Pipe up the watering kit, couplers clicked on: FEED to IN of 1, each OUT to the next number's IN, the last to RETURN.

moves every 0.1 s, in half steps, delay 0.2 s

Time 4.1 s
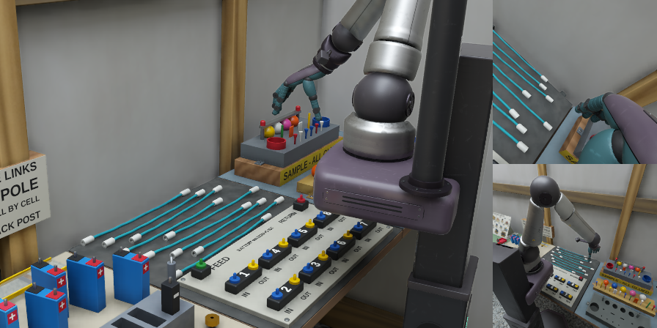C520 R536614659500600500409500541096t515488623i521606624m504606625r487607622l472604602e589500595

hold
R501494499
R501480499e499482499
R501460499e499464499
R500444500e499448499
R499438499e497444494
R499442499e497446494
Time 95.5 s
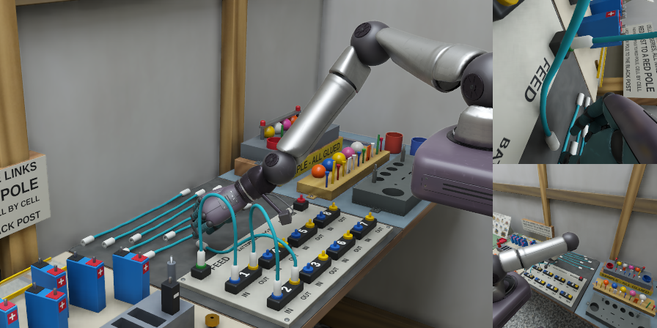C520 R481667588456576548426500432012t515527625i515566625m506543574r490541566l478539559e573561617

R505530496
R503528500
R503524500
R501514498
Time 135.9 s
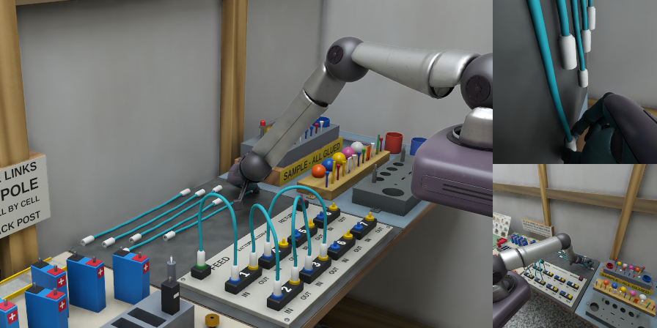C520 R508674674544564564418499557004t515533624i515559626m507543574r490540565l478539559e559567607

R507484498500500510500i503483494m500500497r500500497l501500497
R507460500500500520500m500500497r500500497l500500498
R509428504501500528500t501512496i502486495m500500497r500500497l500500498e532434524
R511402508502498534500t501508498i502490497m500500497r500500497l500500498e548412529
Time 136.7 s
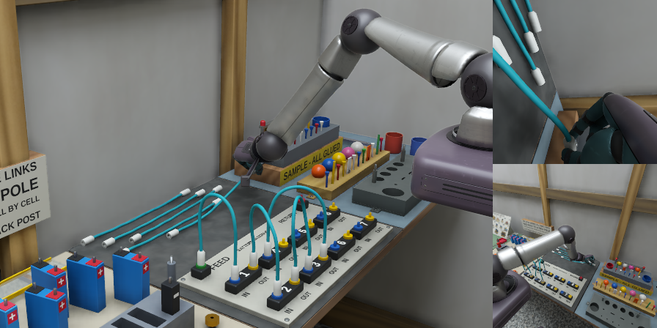C520 R510656675528571565420480556004t515532625i516558626m507544566r490540558l479540553e566553612

R528368523496494535500t502514496i502486495m500501498e592408511
R532368524496492535500t502515495i502484494r500501499l500501499
R535370524495490534500t502516495r500501499
R545376514492488534500t502515495
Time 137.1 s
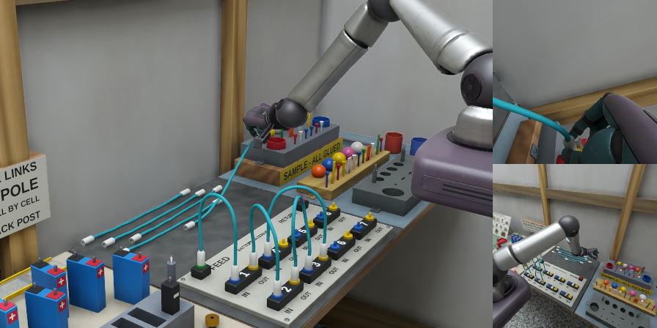C520 R513634679510576564424464554004t515533625i516558626m507545563r490541557l478541552e580535615

R556386495490486533500t502514496i503486495r500501499e626430492
R565418464487486530500t502515495i503485494r500501499e632450494
R568464429486484529500e629480502
R562510401482484527500e616508509
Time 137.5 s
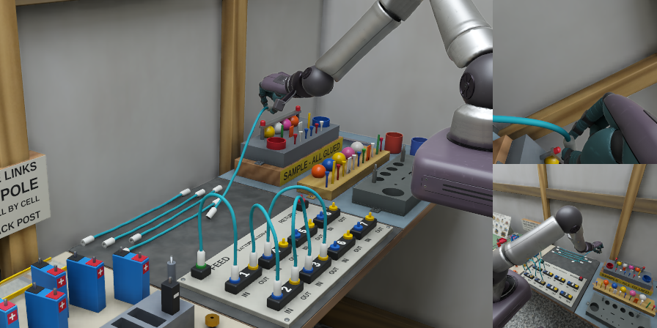C520 R520613681490579561429452551004t515533625i517558626m507545563r490542556l478542551e599521614

R551536388479482524500e606530515
R542548384477482520500e595544516
R536552385474482518500
R534556385474482515500
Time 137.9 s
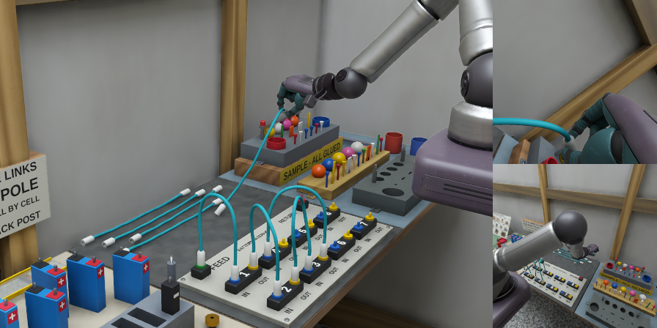C520 R530614664472582550432446550004t515533624i517558626m507545563r490543556l478542551e620519615

R531556386470484513500t502514496i501486495
R526556385468484509500t502512497i501487496
R524556385468486506500t502514496i502486495
R521558386466486505500t502510497i502490497
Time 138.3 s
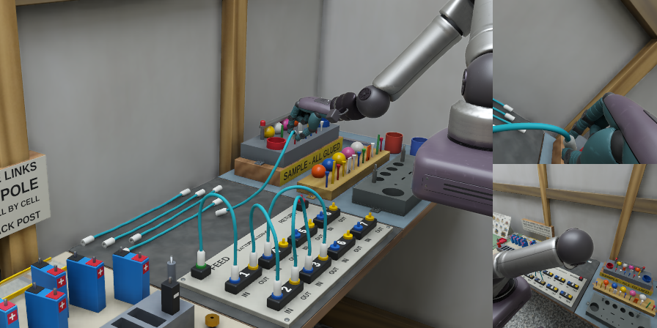C520 R535624644461586533431448551004t515533624i516558626m507545563r490543556l478542551e634528617

R518558386466488502500t501508498i501492498m500500501e533552510
R514556385466488499500r500500501l501500501e520552510
R506556385464490498500m500500502
R499556384465490496500r500500502
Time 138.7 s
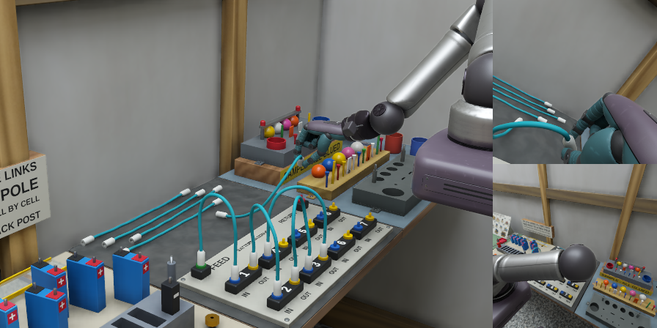C520 R538635621457590510428459556004t515532625i516559626m507545563r490543556l478542551e642538619

R490556383464492495500
R478556386465494494500
R466554389465494494500e435562526
R456550399466496492500
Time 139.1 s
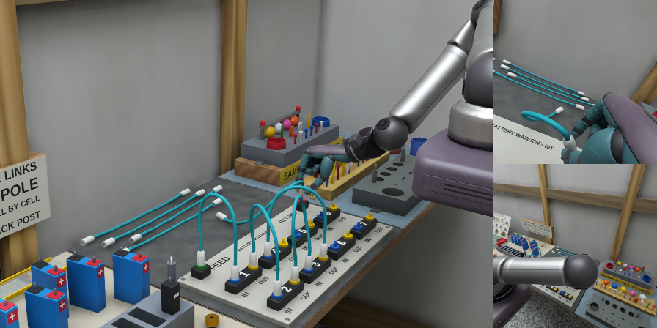C520 R537645601459590489424473559004t515532625i516559627m507545565r490542558l479542552e637547622

R452546414466496492500
R456538432464498491500l500499500
R465528454466498492500
R476516472473500492500
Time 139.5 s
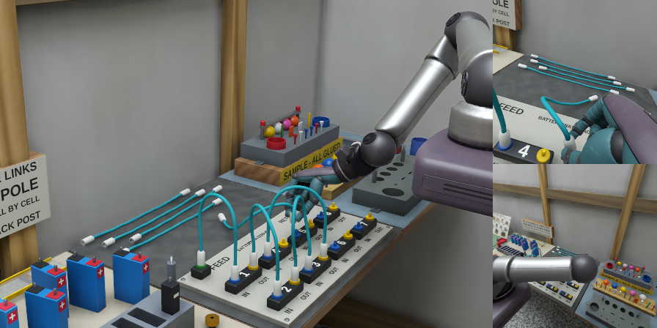C520 R530653586463588472422487561004t515532625i516559627m507545565r490543558l479542552e627554626

R488508486484500495500t501510497i502489496r500500499
Rt501508498i501491497
R501500498
Ri501492498
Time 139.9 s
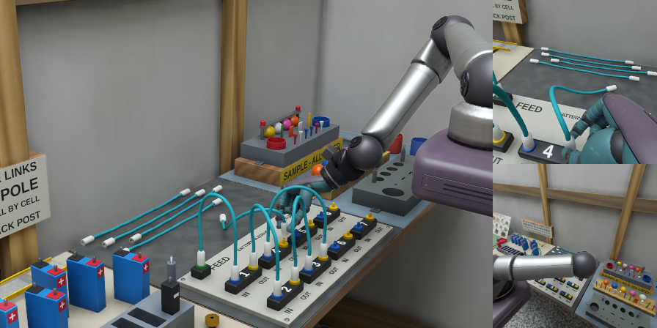C520 R526656580466585459422500562004t515532625i516558626m507545565r490542558l478541552e620557627

hold
hold
hold
hold
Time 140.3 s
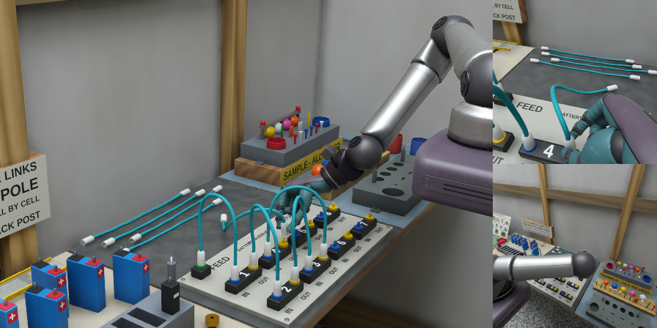C520 R526656580467584458422500562004t516533625i516559627m507545565r490542557l478541552e620557627

hold
hold
hold
hold
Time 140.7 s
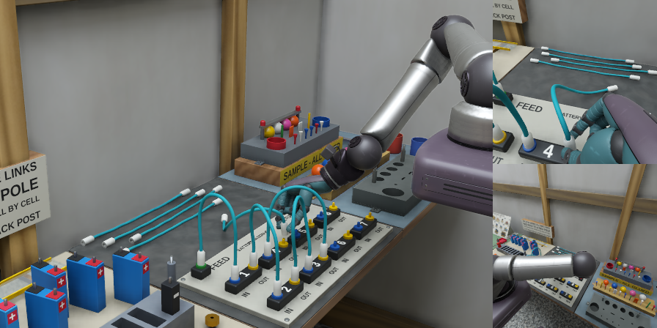C520 R526656581467585458422500562004t516533625i516559627m507545565r490542557l478541552e620557627

hold
hold
hold
R501500498
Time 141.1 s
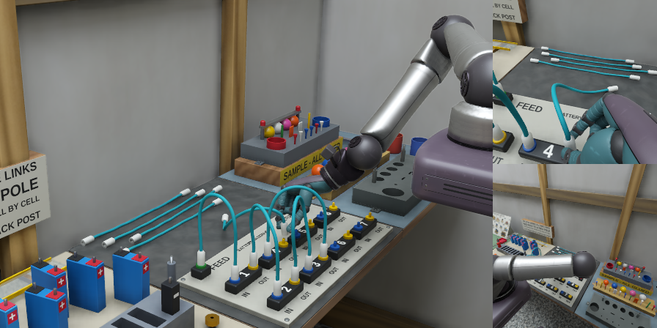C520 R526656581467585458422500562004t516533625i515559627m507545565r490542557l478541552e620557627

R500506497
R498512496
R498518496
R499518494503500500500
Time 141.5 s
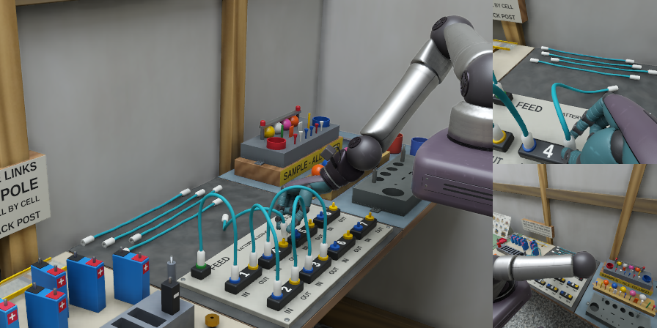C520 R526657580467585458422500562004t516533625i516559627m507545565r490542557l478541552e620558627

R501512496514500491500
R501504496528500483500
R501500496537502478500t499508498r500500501e380436487
R501500496539502474500t499509497i502490496
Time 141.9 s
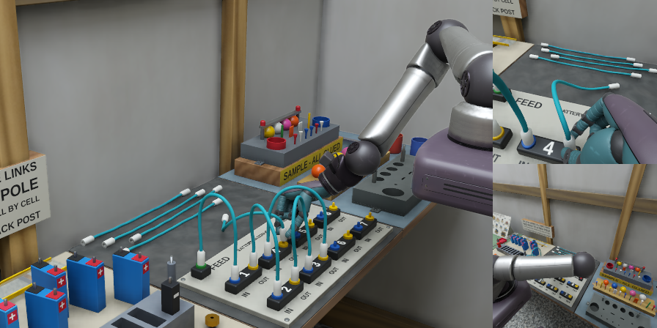C520 R526659580469587462422499562004t516533625i516559627m507545565r490542557l478541552e617559627

R501500496540502473500t499511497i502488496m500500499r500500499l500501500
R501500496542502474500t499512496i502487495l500501499
R502500497542502474500t499514496i502486495r500501498e378468453
R502502497539502474500t499515495i503485495m500500499
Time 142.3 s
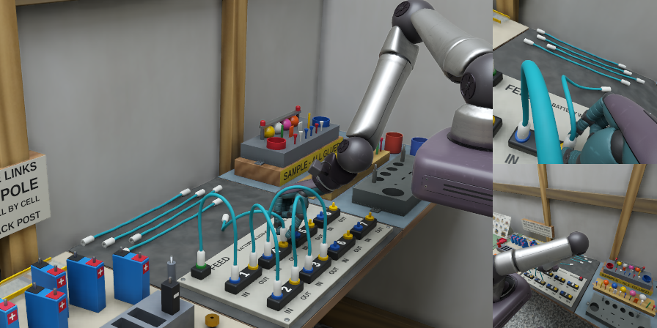C520 R526660580482597483422496562004t516533624i516558626m507545564r490542557l478541552e596548624

R504502498529502482500t499516495i503484495
Rt499515495
Ri502484494
R506502502501500498500t499515495
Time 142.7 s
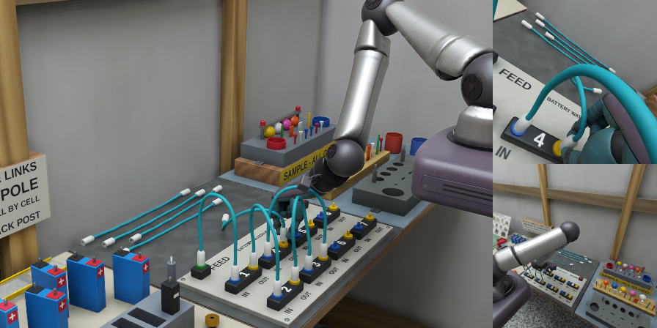C520 R526660580494600503422493562003t516533624i517558626m507545563r490543556l478542551e578543616

hold
hold
hold
hold
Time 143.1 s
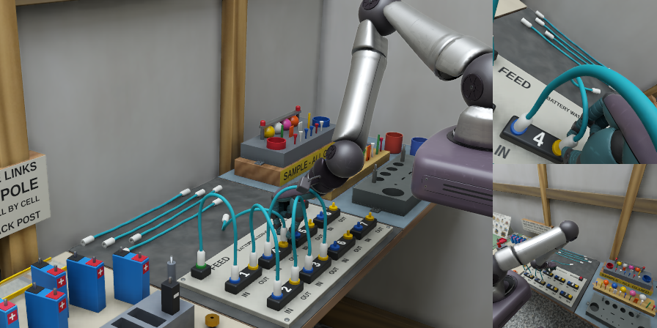C520 R526660580495600504422493562003t516533624i517559626m507545563r490543556l478542551e576543615

hold
hold
hold
hold
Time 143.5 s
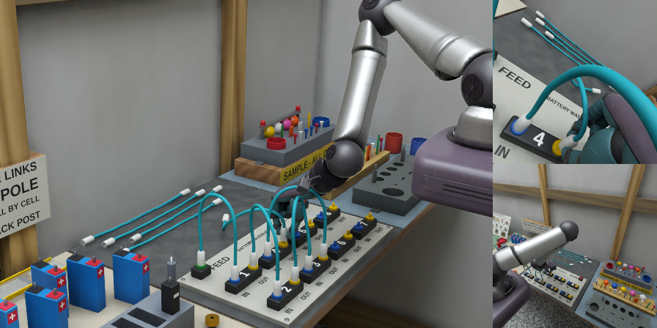C520 R526660580495600504422493562003t516533624i517559626m507545563r490543556l478542551e576543615

hold
Rt500519494i502480492
R504506501t502530487i504469485r500500501
R504514501t503536482i506463479
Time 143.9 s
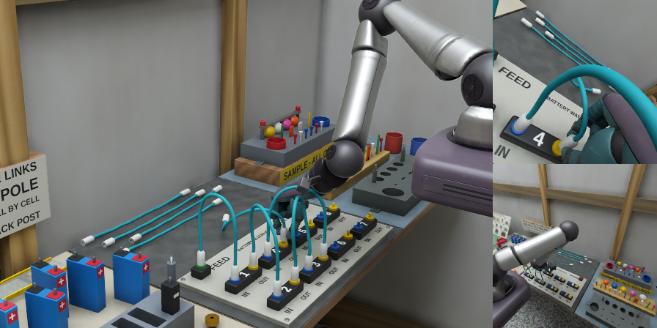C520 R526660580495600504422493562003t516533624i517559626m507545563r490543556l478542551e576543615

R504522501r499500500
R504528501t504536482i507462478
R503532502
R505530504
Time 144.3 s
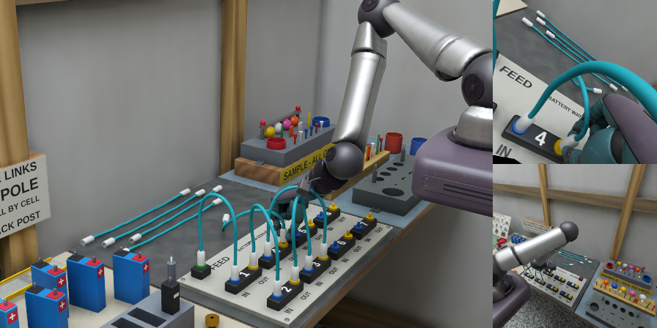C520 R526661580494600504422493562002t516535624i516558626m507545563r490543557l478542551e575544615

hold
hold
hold
hold
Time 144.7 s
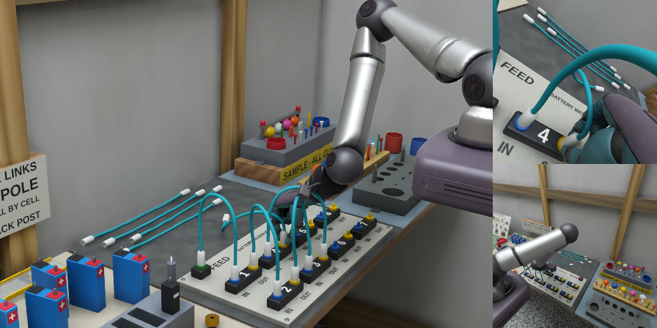C520 R526663580494600504422493562001t518535624i516558626m507545563r489543557l478542551e574547615

R503506502t502533485i508464481m500500499r500500499
R502502501t501525490i506471487
R503494500t499520493i504477491
R502488497t499517495i504480493e506492502
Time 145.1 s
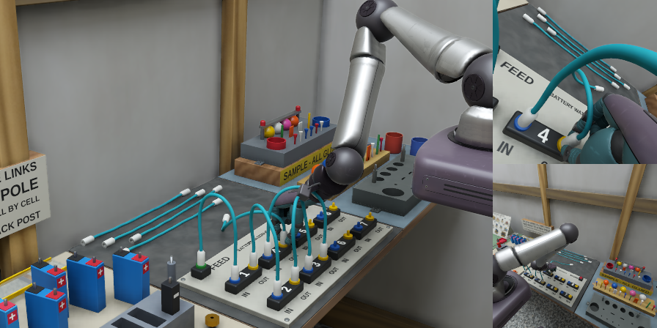C520 R526663580495600504422493562001t518535624i516558626m507545563r489543556l478542551e574547615

R502488497t499514496i503483494
Rt498513496i500484494
Rt499512497i499486495
Rt500511497i501487496
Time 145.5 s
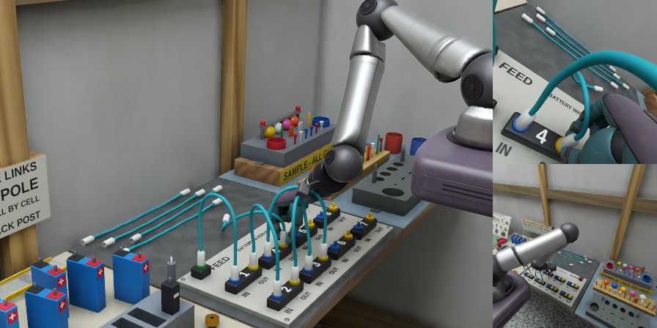C520 R526662580495600504422494562003t517534625i518558627m507545562r490543556l478542551e575546615

Rt500510497
Ri501487496m500500501
Rr500500501
Rt500509497i501487496m499500502l501500501
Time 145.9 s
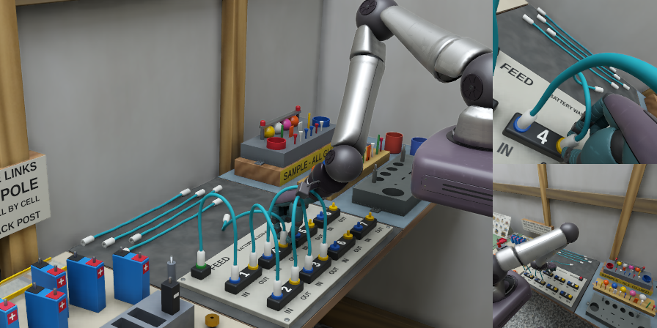C520 R526662580495600504422493562003t515534625i516559627m507545562r490543556l478542551e575546615

Rl501499501
Rm500500502r500499501l501499501
Rt501509498i502488497
Rl500500501
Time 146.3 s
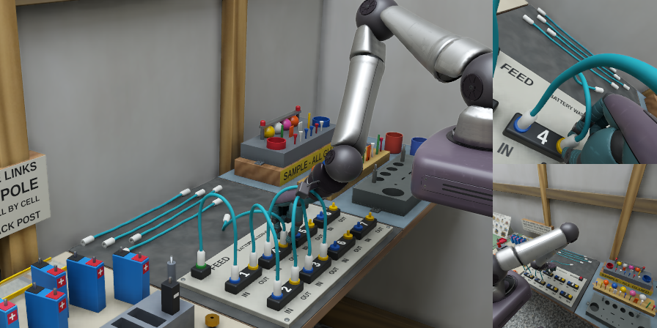C520 R526662580495600504422493562003t515533625i516559627m506545564r490543557l479541552e575546615

hold
Ri502487496r500500501
Rm500499501
hold
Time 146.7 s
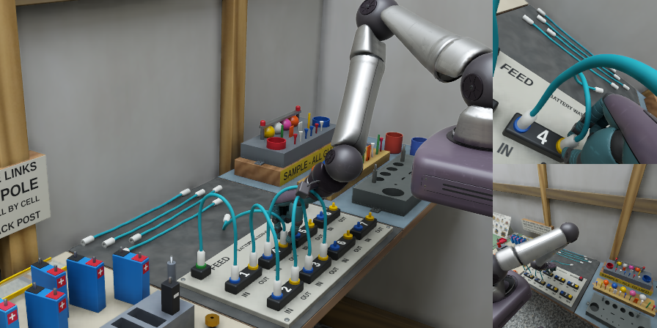C520 R526662580495600504422493562003t515533625i516559627m507545565r490542558l478541553e575546615

hold
hold
hold
hold
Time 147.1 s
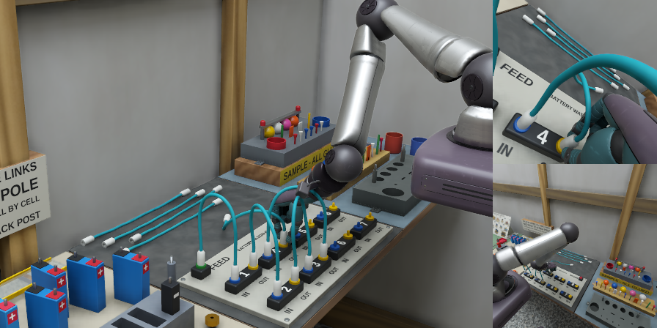C520 R526662580495600504422493562003t515533625i516559627m507544566r490542559l478541553e575546615

hold
hold
hold
hold
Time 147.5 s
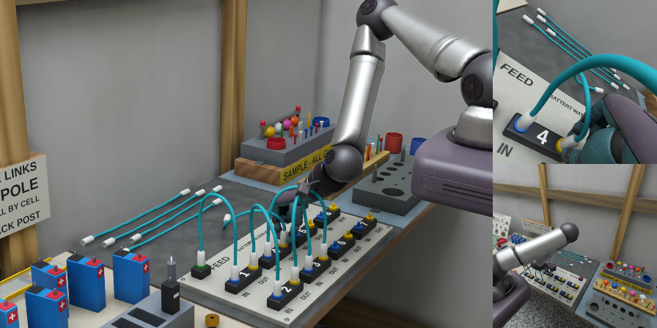C520 R526662580495600504422493562003t515533625i516559627m507544566r490542559l478541553e575546615

hold
R505486504502492501500i501488497l500500501
R508476509503484502500t500504499i500495498m500500503r500500502l501499502
R513452522507476500500t500498499i500502498m499500506r500498504l501498503
